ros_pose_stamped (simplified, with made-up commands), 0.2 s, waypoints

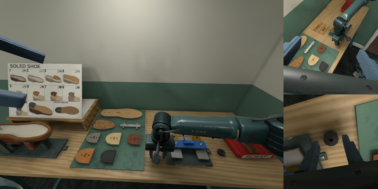R 392 4 40, 2 0 -100, -14 99 0, 45. L 244 238 466, 56 -61 -56, -81 -53 -23, 110. Base. Camera 117 18 532, 83 17 -54, 21 -98 0
right_pose: {position: {x: 0.3923, y: 0.0041, z: 0.0404}, orientation: {x: -0.070, y: 0.998, z: 0.000, w: 0.008}}
right_gripper: {position: 0.0445}
left_pose: {position: {x: 0.2444, y: 0.2375, z: 0.4661}, orientation: {x: 0.749, y: -0.467, z: 0.452, w: 0.127}}
left_gripper: {position: 0.1100}
base: {forward: 0.0000, left: 0.0000, turn_left: 0.000}

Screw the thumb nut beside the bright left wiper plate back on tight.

right_pose: {position: {x: 0.3922, y: 0.0045, z: 0.0314}, orientation: {x: -0.069, y: 0.998, z: 0.000, w: 0.008}}
left_pose: {position: {x: 0.2443, y: 0.2378, z: 0.4659}, orientation: {x: 0.749, y: -0.467, z: 0.452, w: 0.127}}
